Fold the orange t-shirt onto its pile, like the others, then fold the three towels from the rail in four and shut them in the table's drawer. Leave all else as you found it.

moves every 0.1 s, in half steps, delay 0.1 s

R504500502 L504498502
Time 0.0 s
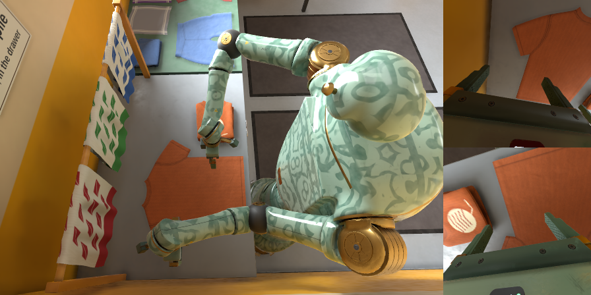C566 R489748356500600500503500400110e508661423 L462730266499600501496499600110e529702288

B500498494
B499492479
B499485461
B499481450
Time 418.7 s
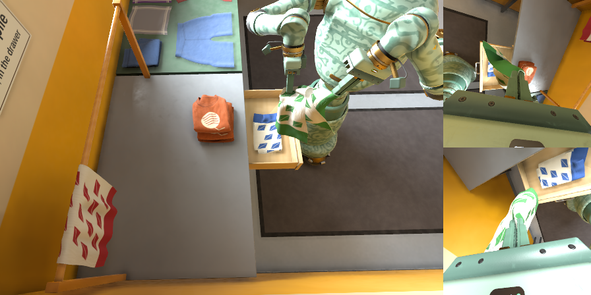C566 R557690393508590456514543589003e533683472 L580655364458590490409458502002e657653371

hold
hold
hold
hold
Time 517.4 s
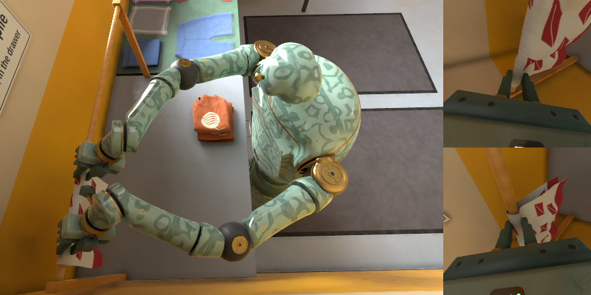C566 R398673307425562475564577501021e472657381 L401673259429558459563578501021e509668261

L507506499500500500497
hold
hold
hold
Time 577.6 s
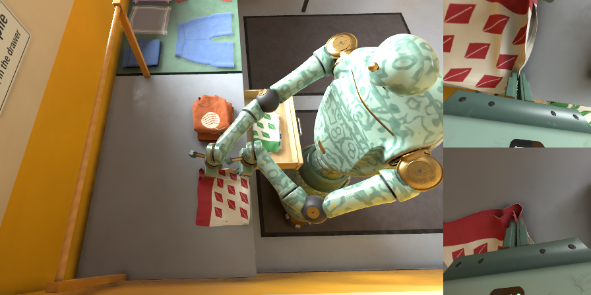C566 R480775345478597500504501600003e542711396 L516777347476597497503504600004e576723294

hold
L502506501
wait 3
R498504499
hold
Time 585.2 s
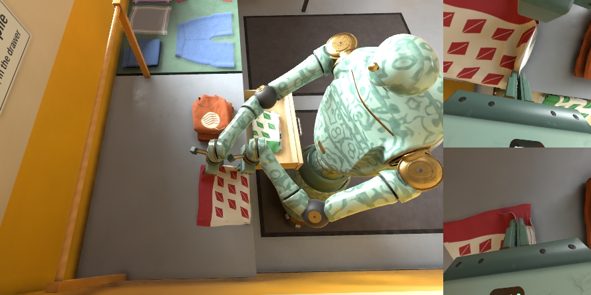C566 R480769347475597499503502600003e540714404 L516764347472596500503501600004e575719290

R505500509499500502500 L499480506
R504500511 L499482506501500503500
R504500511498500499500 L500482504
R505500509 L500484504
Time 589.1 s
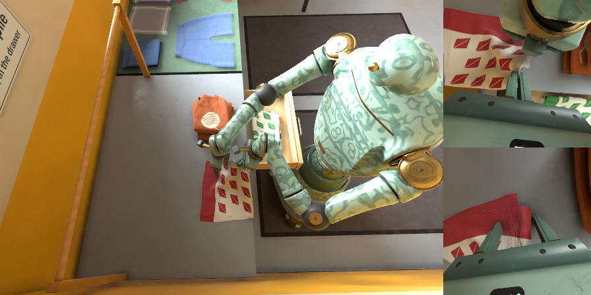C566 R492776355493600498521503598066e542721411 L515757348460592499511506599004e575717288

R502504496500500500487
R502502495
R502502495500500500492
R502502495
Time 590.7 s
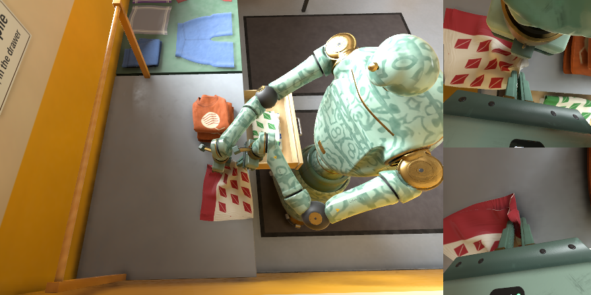C566 R493777350493600498521503598012e542720407 L515757348460592499511506599004e575717288

R503502493500500500494
R502502495500500500494
R501502498500500500495
R501502498500500500495
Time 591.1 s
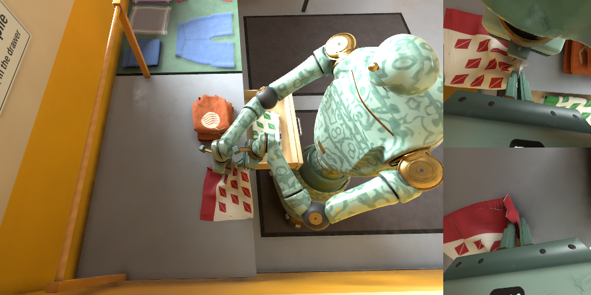C566 R494777349493600498521503598010e543720406 L515757348460592499511506599004e575717288

R500502500500500500495
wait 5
R498496499501498503500
R492488499502496505500
R487480499501496507500 L502500501502498501500
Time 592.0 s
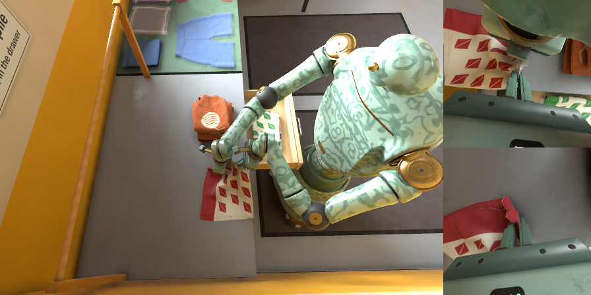C566 R493776349492600499520503598009e542720406 L515757348460592499511506599004e575717288

R487476499501494507500 L503498499
R489474500500494509500 L501498498503498499500
R489470500502494510500 L501496498501496498500
R490466498502492510500 L501494498501496498500
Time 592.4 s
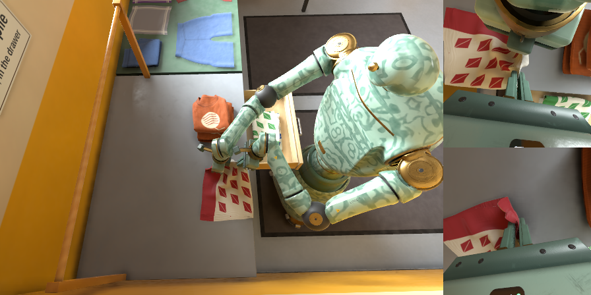C566 R490769349485599500515503599009e541718407 L515756348460592499508504600004e574717288

R493462497502492510500 L503492497501496498500
R493460495500494509500 L504490495
R495458491500494509500 L503488493503498499500
R498458490501494507500 L503486493503496499500
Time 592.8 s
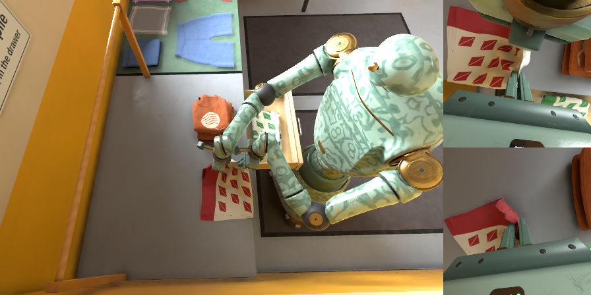C566 R489761348479598500510503599009e540716408 L516754347461592499506504600004e574716287

R500458489501494507500 L502484490
R502458490502494505500 L502482490501498498500
R501462492500496504500 L503478493
R502464490501498503500 L503476493500498500500
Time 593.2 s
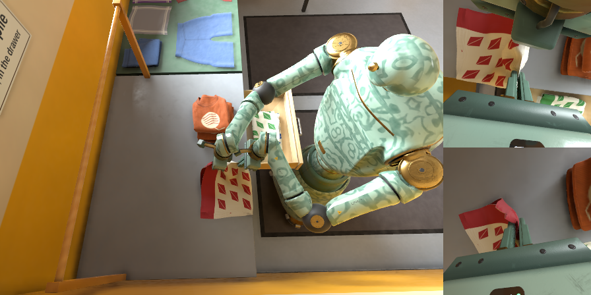C566 R489752346475597500506502600009e538713407 L516750345462593500504502600004e574713285

R503468493501498503500 L504476491
R504474491 L504478491
R503478493501498503500 L503482493
R502488496 L502490496
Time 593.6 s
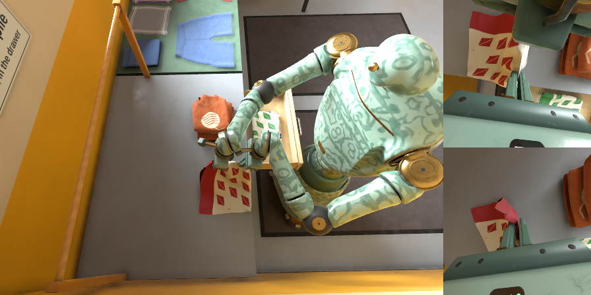C566 R489744344472596500504501600009e537710406 L517744343462592499504502600004e573710283

hold
hold
hold
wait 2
R502486495 L502488495503500499500
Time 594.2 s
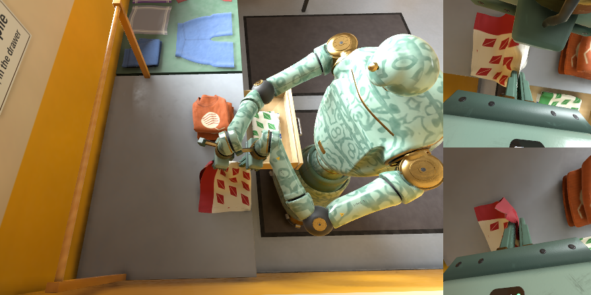C566 R489744344472596500504501600009e537710405 L517744343462592499504503600004e573710283

R502472490497500501500 L505474489
R501462487 L507464484
R503462488497502503500 L508462482498504499500
R503460488495506502500 L508460482496506500500
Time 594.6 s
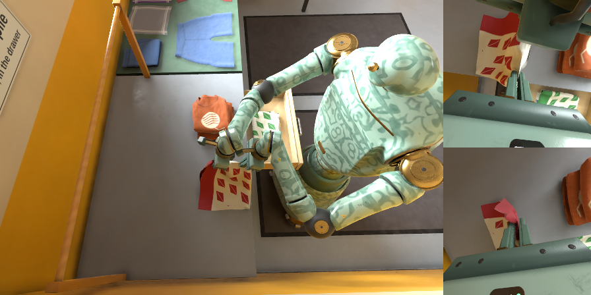C566 R489738342472596499504502600009e537706404 L518738340462593500504502600004e573705279

R505460489493508501500 L510460482494506499500
R505460493494508499500 L509460484494508499500
R505460498496508500500 L509460489494510499500
R508460501493510501500 L510462491493510501500
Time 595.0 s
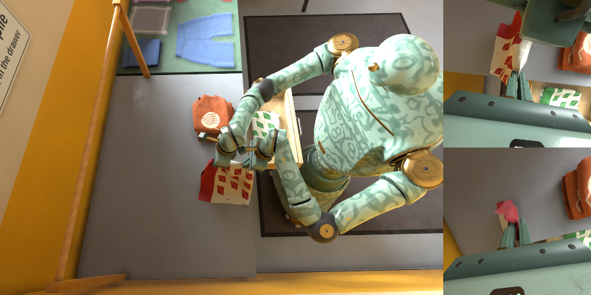C566 R490727340471596496510507599009e535702403 L520727337462593498511506599004e572698276

R510462507491514500500 L510462491491512500500
R511462509492516499500 L511462490492516499500e496468494
R513462510492518499500 L513462490490518498500e499470493
R516462509490520498500 L514464489490520498500
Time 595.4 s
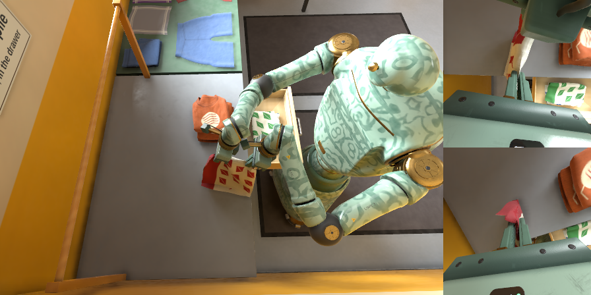C566 R492720341470595493520513597009e534698405 L522720335462592497520512597004e572692274

R519464512489522495500 L514464489490522498500
R520466513489524495500e483462528 L512466488489524500500
R520468513488524497500e482454536 L513468486487524499500
R522472514488524497500 L513472486487524499500
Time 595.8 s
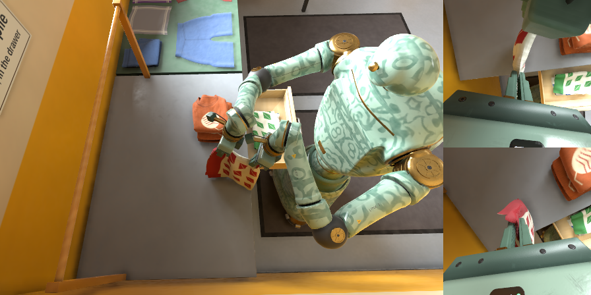C566 R496712343470595490536521591009e530692412 L524712332462592496536519591004e572686272

R524474515488524497500 L512474488487526499500
R525478513487526499500 L511480490487526499500
R524482515487526499500 L509482489487524501500
R525486518487524499500 L508484492487524501500
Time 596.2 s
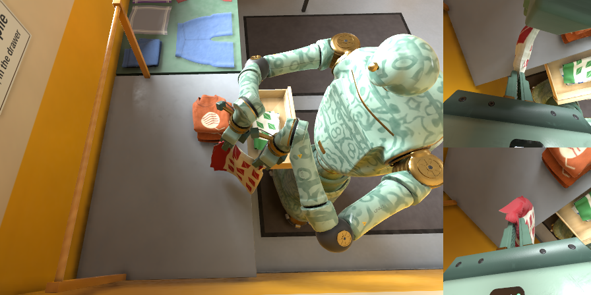C566 R502706347469594487555529578009e529687418 L527706329461592494555528579004e573682270

R525486518487524501500 L510486498488524501500
R526486520488524501500 L509488500488524503500e500496500
R527488523488522501500 L508488501488524503500
R526490525488522501500 L507490505488524503500
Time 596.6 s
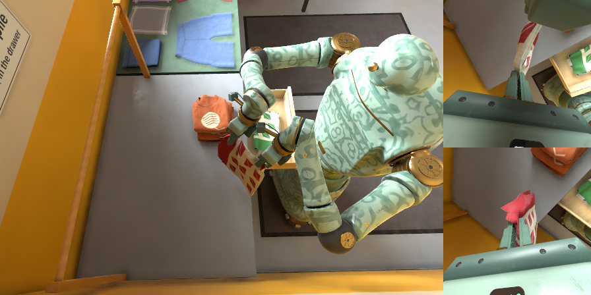C566 R507703350465592484566536566009e528683426 L528703328458591493566535567004e573682269

R526492526488522501500 L505490509488524503500
R526492526488522501500 L505492509489522504500
R524492526490522502500 L504492511489522504500e500480500
R524494524490520502500 L504494511489520504500
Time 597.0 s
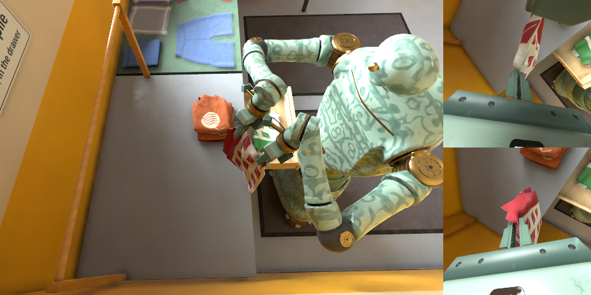C566 R512701356461590482575543550010e528679433 L529701330455589493575542551004e573681270

R524496524489518504500e502484525 L504496511491520505500
R523498523491518505500e502484520 L503498512491518505500
R521498522492518503500e503480519 L501498512491518505500
R521498522492516503500 L501498512491516505500
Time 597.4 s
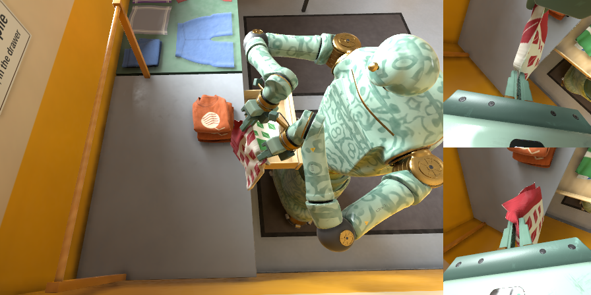C566 R517699361455587481580549536010e528677438 L530699332450587494580548537004e572681271

R520498520494514504500 L503500512494514504500e498490505
R519500517494512504500 L503500512494514504500e499488502
R515502515495512502500 L502500510496512505500e500490500
R509504510
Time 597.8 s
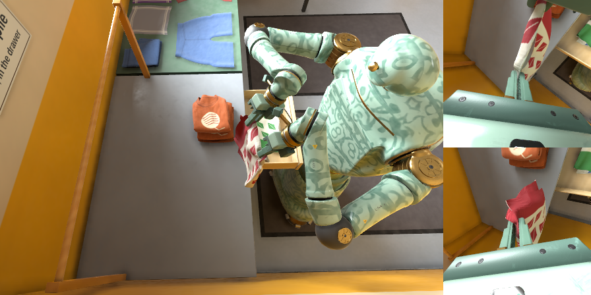C566 R521699365451585481581553525010e529673442 L530699335447585496582552525004e572681272

R505502504500502500500 L499502502497502501500
hold
L503502499500500500500
L503502499
